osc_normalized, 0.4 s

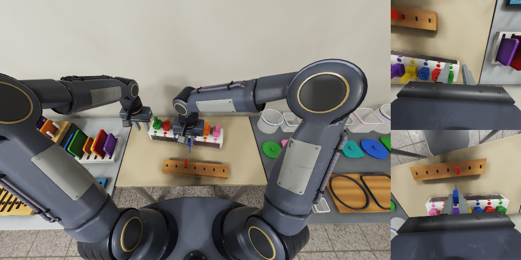R 382 19 204, 0 0 -100, 12 99 0, 12. L 458 230 194, 1 1 -100, 8 100 1, 30. Base. Camera 45 0 748, 58 -1 -81, -1 -100 0

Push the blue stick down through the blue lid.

[0.530, 0.244, 0.128, -0.003, -0.004, -0.027, 1.00, -0.502, 0.160, 0.009, -0.001, 0.005, 0.114, 0.45, 0.000, 0.000, 0.000]
